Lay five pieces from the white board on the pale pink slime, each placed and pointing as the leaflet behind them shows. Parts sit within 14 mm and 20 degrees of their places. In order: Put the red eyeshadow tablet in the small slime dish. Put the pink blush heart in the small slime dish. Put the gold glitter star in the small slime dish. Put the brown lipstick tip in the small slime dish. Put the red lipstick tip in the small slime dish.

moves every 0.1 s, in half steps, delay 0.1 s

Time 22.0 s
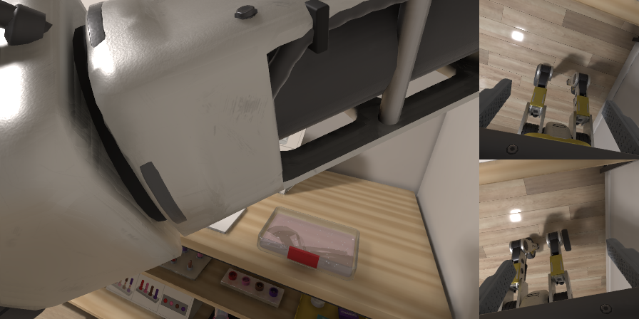C521 R492530345500600500595500468110e538487291 L425528363500600500595500468110e354484373

hold
B503500505
B509500517
B518501533
B526501548
R498500504 L498502504 B533502560
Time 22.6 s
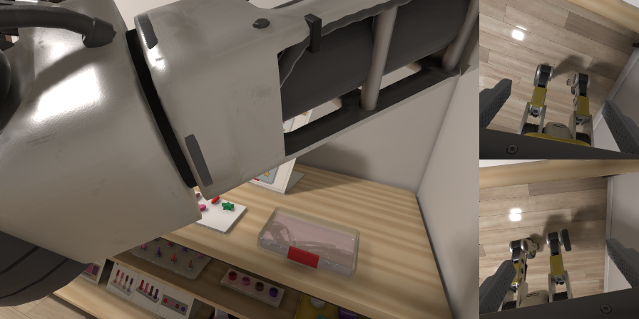C521 R488530354500600500597500474110e539487300 L421527367500600500597500475110e351484373

R498500504 B537502567
B538502570
B537502568
B534502562
R500500498 B528502552
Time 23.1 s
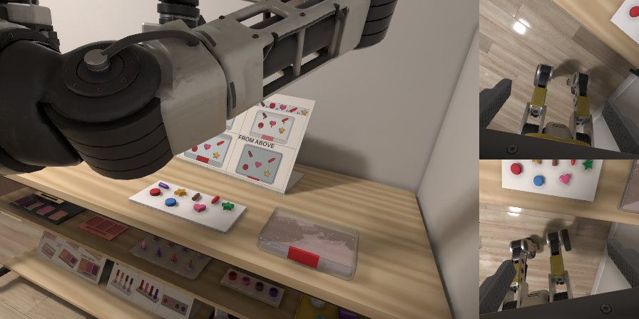C521 R471530389500600500600500499110e533487348 L402528385500600500600500499110e334484373

B520501538
B511500521
hold
R504500496 L504498498
hold
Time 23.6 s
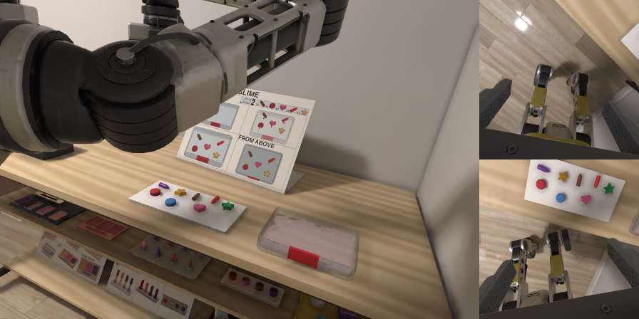C521 R462530401500600500600500508110e526487370 L394528391500600500600500509110e325484372

L500500500
hold
hold
hold
R498520504500508500500
R495544510500516500500
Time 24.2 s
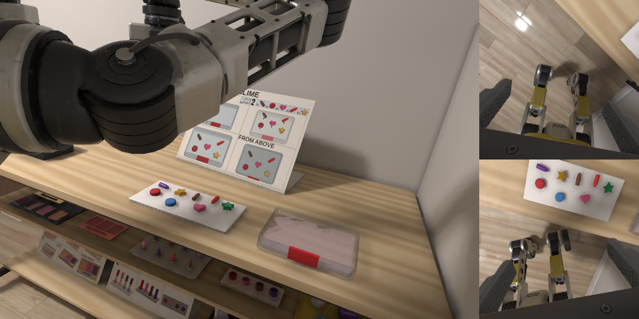C521 R463530400500600500600500508110e527487370 L394528390500600500600500508110e326484372

R492568519500524500500
R489580527500530500500
R486590535500532500500e485520527
R484594539500534500460
R484596540502534500460
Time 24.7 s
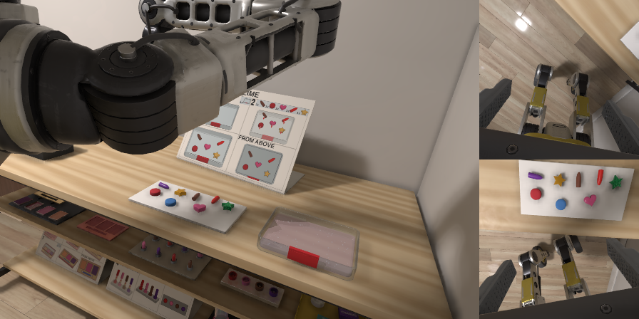C521 R460550407500600500599500483106e524493376 L394528390500600500600500509110e326484372

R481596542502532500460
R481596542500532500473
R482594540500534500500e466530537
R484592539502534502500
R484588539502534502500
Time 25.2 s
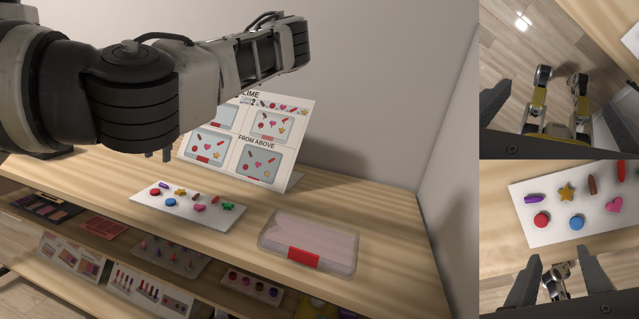C521 R455576418501600499589499454043e516502386 L394528390500600500600500509110e326484372

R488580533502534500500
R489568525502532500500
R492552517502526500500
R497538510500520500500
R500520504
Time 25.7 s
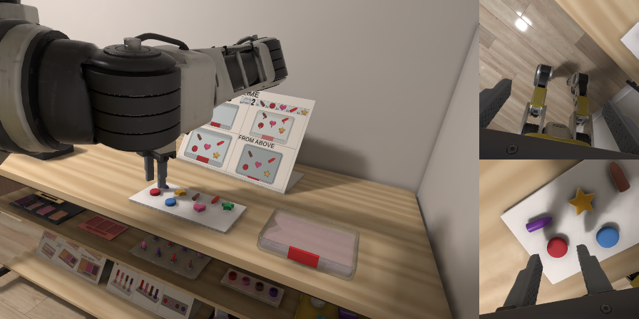C521 R452594425500600500573500431043e509511392 L394528390500600500600500509110e326484372

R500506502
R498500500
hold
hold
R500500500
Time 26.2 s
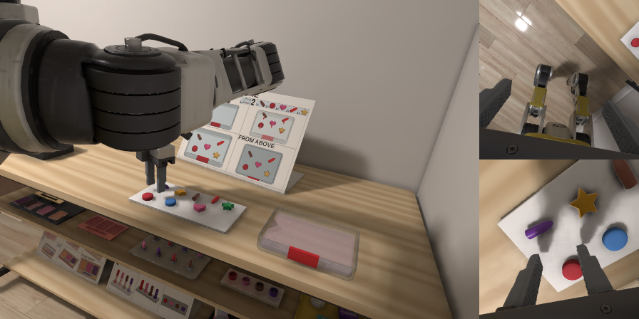C521 R452596425500600500571500429043e509511392 L394528390500600500600500509110e326484372

R497498492500502500500
R490496477
R487496468
R487502468502500500500
R490504477e496494502
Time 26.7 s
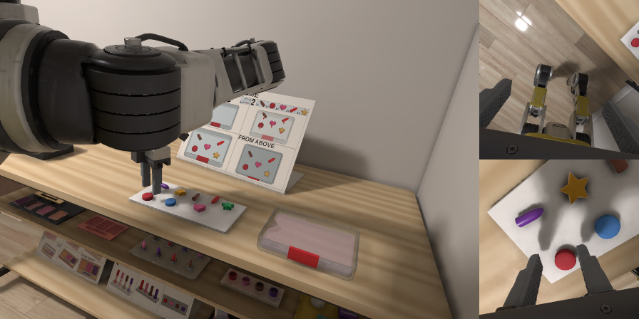C521 R450595419500600500570500429043e510511391 L394528390500600500600500509110e326484372

hold
hold
hold
R500510500498484502500
R502518498498470500500
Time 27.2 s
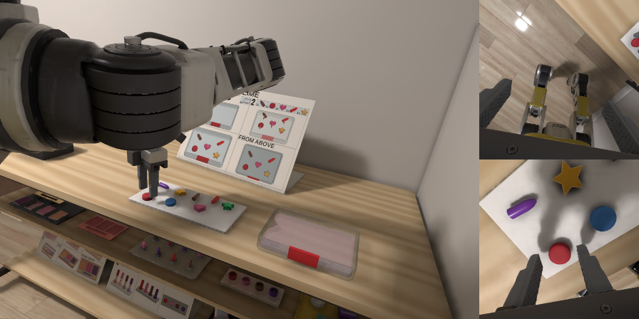C521 R449596418500600501571500430043e509510392 L394528390500600500600500509110e326484372

R502520498498476500500
R500516500500490500460
R500508500500498500460
R500502500500500500464
hold
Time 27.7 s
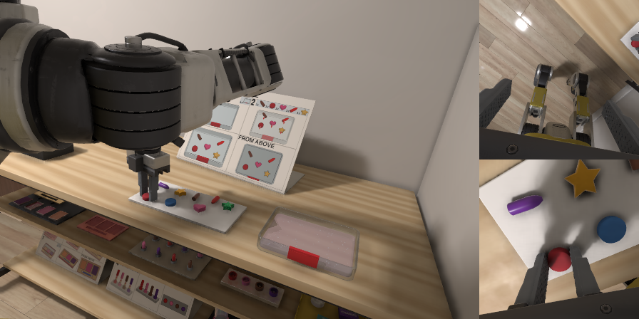C521 R450600418500600500580500440027e509512392 L394528390500600500600500509110e326484372

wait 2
R504480498
R513460495
R538450484500504500500
R567456471500508500500
R586468463500512500500
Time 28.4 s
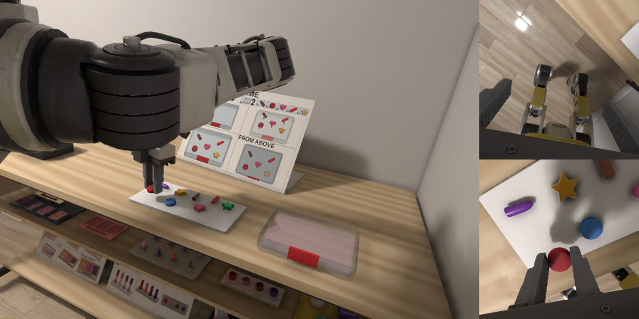C521 R457591414500600500578500438027e518508386 L394528390500600500600500509110e326484372

R595478460500516500500e582488426
R599484458498516500500
R599488456498516498500
R599494456498516498500e573532399
R601496458500518498500
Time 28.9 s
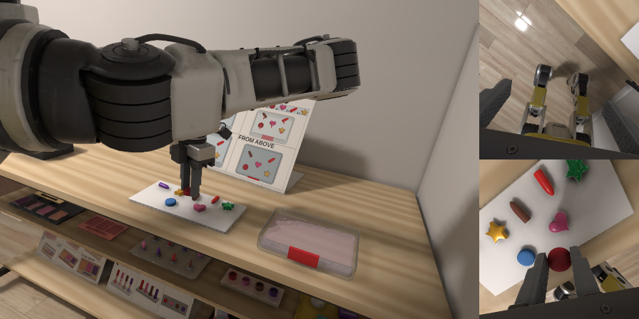C521 R480586404500600500570500428027e535507368 L394528390500600500600500509110e326484372

R603498459500518498500
R601498458500516500500
R599502458500516500500
R599506458500516498500
R599508458498516498500
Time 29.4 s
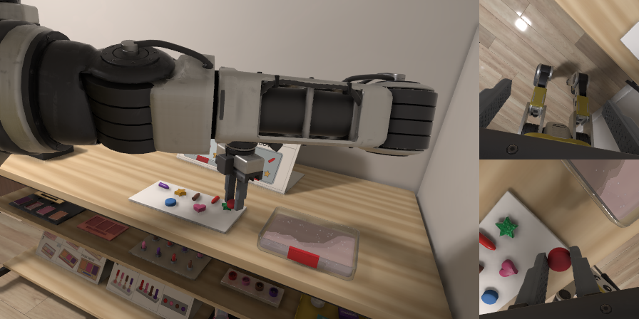C521 R510586392499600501557501418027e549520332 L394528390500600500600500509110e326484372

R595510460498516498500
R584514467500518498500e494526427
R569516471500516500500e492522443
R550518479500514500500e494512463
R534520485500510498500e494510479
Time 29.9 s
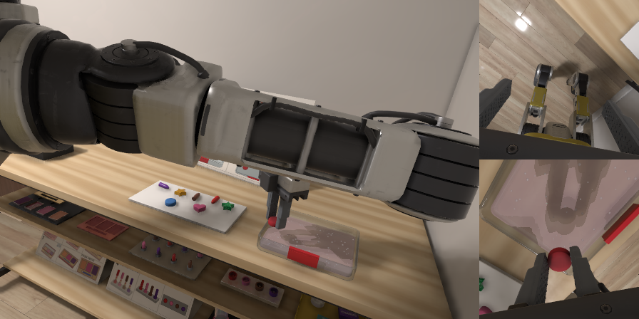C521 R529589384499600500545501411027e548526315 L394528390500600500600500509110e326484372

R517512494e497506492
R504504498500502500500
hold
hold
R500520500
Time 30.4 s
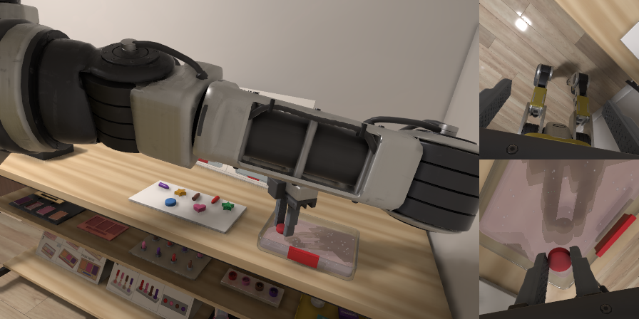C521 R532592382500600500542500409027e547527312 L394528390500600500600500509110e326484372

R500538500500498500500
R500540500
R500530500500500500510
R500516500
hold
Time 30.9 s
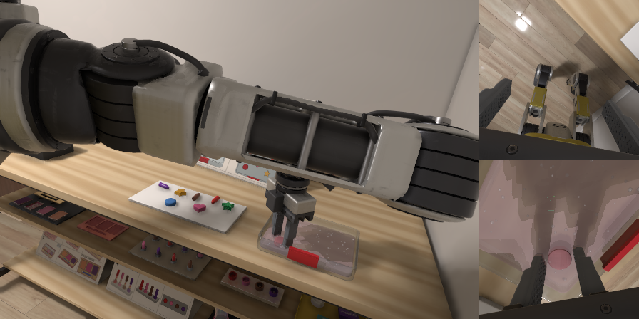C521 R532600382500600500542500409037e548525315 L394528390500600500600500509110e326484372

hold
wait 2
R500478500
R498456500
R489438505500504500500
R479436512500510500500
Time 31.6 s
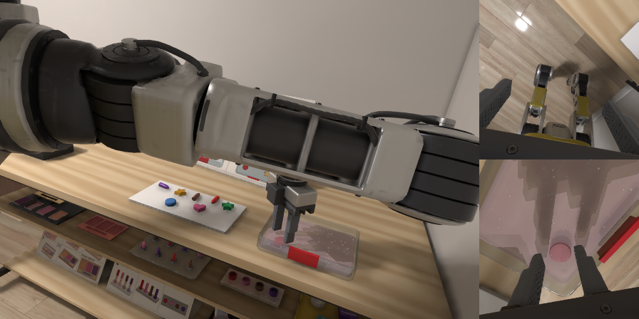C521 R531592383500600500541500409037e547525313 L394528390500600500600500509110e326484372

R451454529500516500500
R423480542500520500507
R408496551500522500500
R406502550500524500500
R406504548500524500500
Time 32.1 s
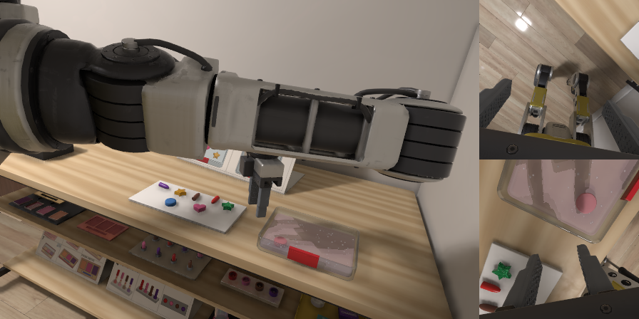C521 R512586393501600500524500403044e549519332 L394528390500600500600500509110e326484372

R406508548500522500500
R410512549500522502500
R415518547502522502500e461472602
R428524539502524500500
R444528532500522500500
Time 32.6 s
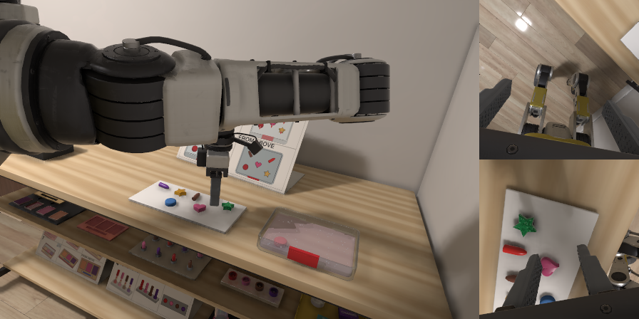C521 R489590405501600500503500400044e540512360 L394528390500600500600500509110e326484372

R464532520500518502500
R481530512502514502500
R492518503502508500500
R498506502
hold
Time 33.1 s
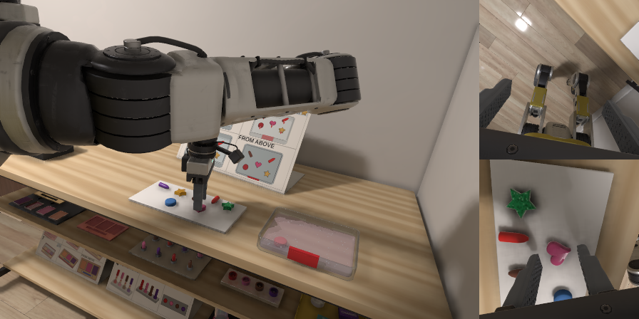C521 R484596408500600500493500400044e536513367 L394528390500600500600500508110e326484372

hold
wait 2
R502510498500498500500
R502520496500496500500
R502522498500496500500
R500516500500496500500
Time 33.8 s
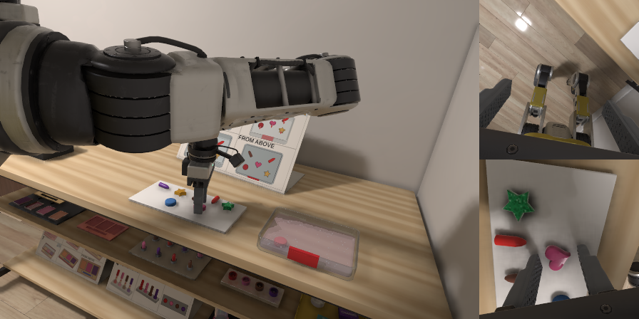C521 R484598408500600500495500400044e536514368 L394528390500600500600500509110e326484372

hold
hold
hold
R500500500500500500460
R500500500500500500460
R500500500500500500467
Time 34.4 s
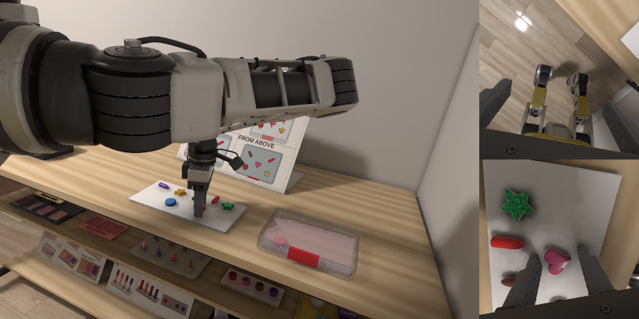C521 R484600408500600500496500400028e536514368 L394528390500600500600500509110e326484372

hold
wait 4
R504478498
R513456495
R538448484500504500500
R567452473500508500500
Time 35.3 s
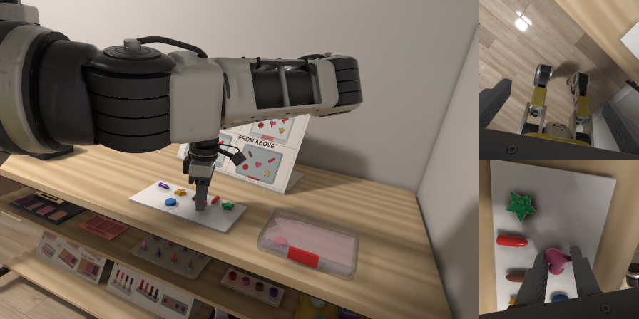C521 R486594407500600500496500400028e539513362 L394528390500600500600500509110e326484372

R588464463498512502500
R599476460498516500500
R603486459500518500500
R603490459500518498500
R603496457498518498500
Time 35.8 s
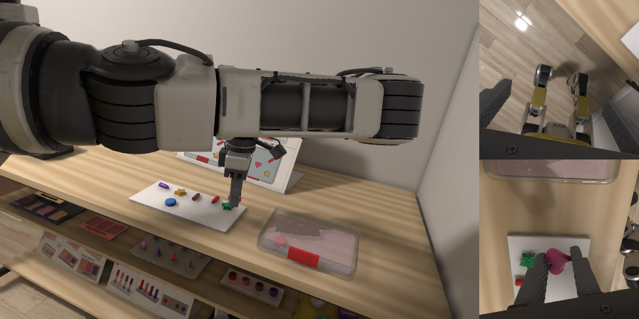C521 R511586397499600500483500402028e549519334 L394528390500600500600500509110e326484372

R603502459498518498500
R603506459500518500500e495532419
R599510460500518500500
R584514465500516500500
R572518469500516498500
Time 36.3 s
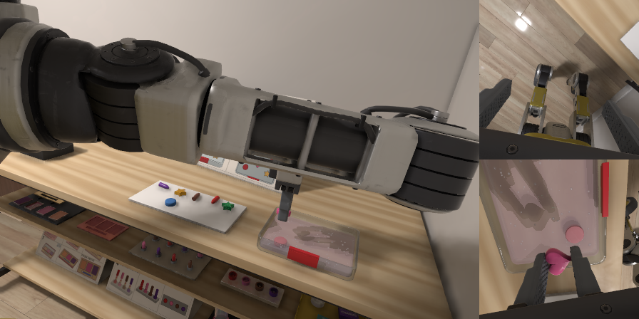C521 R535587387499600500468500405028e548525317 L394528390500600500600500508110e326484372

R552520481500514498500
R536522488500512500500
R517514494
hold
hold
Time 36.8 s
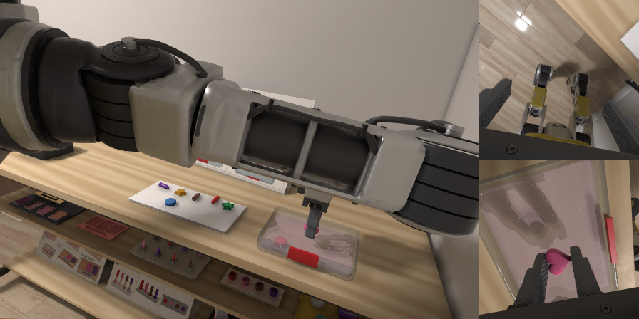C521 R547592382499600500458500409028e547526311 L394528390500600500600500509110e325484372

hold
R500520500498500498500e501502506
R500540500e501506506
R500542500e501502506
R500530500502500500510
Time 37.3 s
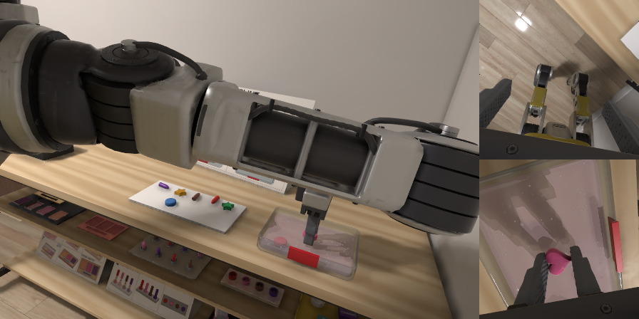C521 R547598382500600499458500409028e547527312 L394528390500600500600500509110e326484372

R500516498
R500506500
hold
hold
hold
R498476500
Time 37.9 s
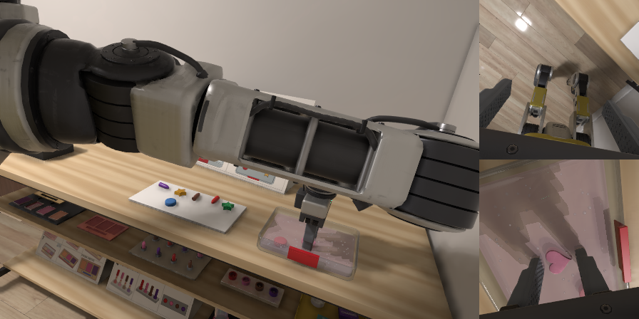C521 R547600382500600500458500409038e547527312 L394528390500600500600500508110e326484372

R491454505
R464448520500506500500
R436456535498514500500
R416466547498520500500
R408476553500524500508
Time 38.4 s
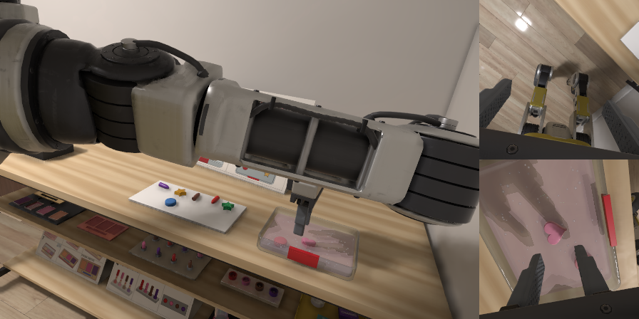C521 R538590387500600500452500412038e548524319 L394528390500600500600500509110e326484372

R404484554500526500500
R402490554500528500500
R402494556500528502500
R404496556500528502500
R404498554502528500500e471466603
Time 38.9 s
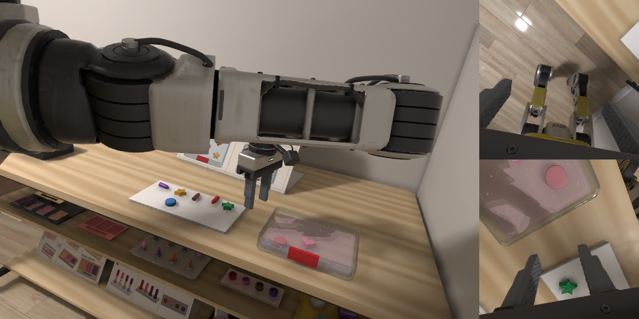C521 R515586400501600499434500425046e548517338 L394528390500600500600500509110e326484372

R404502554502528500500e461464604
R404504556502528500500e451468603
R404508554500528502500
R406512552500528502500
R410518551500528500500
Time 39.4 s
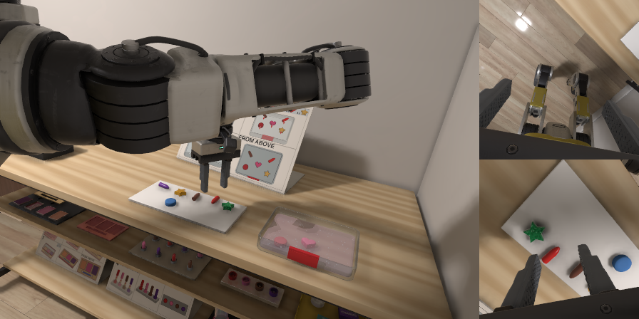C521 R487587417500600499416500446046e533509371 L394528390500600500600500509110e326484372

R421524546502528500500
R434528537502526500500
R455528525502522502500
R474528513500516502500
R491518507500510500500
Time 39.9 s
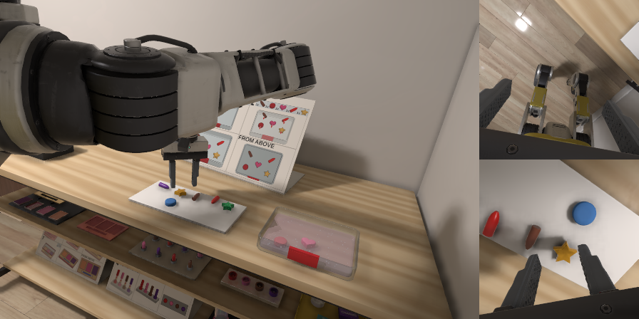C521 R470594426500600499406500465046e521511384 L394528390500600500600500509110e326484372

hold
R500500500
hold
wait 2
R500510498
R498518496502502500500
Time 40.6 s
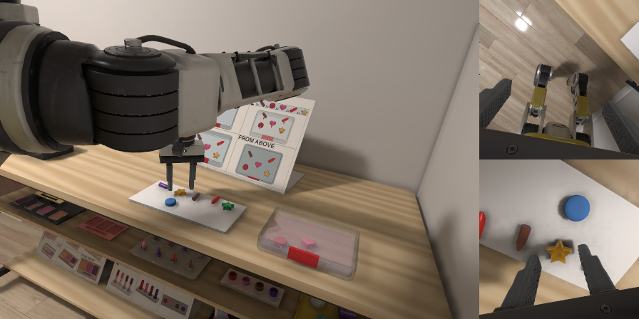C521 R469596427500600499405500470046e520512385 L394528390500600500600500509110e326484372

R498520498
R500516500502502500500
hold
hold
hold
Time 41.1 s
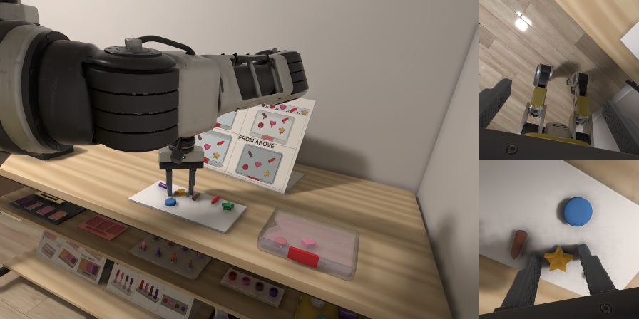C521 R469600426500600501404500471046e519514385 L394528390500600500600500509110e326484372

R500500500500500500460
R500500500500500500460
R500500500500500500460
R500500500500500500490
R500500500500500500490
R500500500500500500490
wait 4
R502478498e502482496
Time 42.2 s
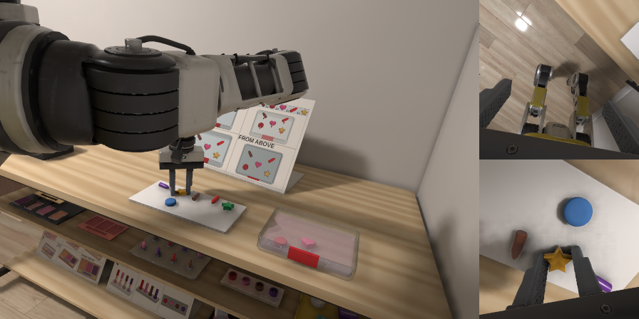C521 R469600426500600501404500471030e520514385 L394528390500600500600500509110e326484372

R509456493500502500500
R535450478500508500500
R565458461498514500500
R586470449498522500500
R593478443500528500500
